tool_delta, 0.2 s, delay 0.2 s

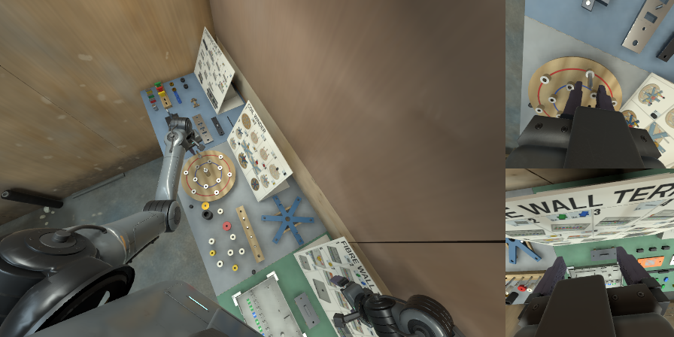R 314 742 -161, 0 100 0, 52 0 -86, 94. L -288 834 440, 0 100 1, 77 -1 64, 28. Base. Head 29 68. Camera 969, 0 93 38, 100 0 0

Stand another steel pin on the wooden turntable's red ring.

R500500500 L431497475500500500500 E499500
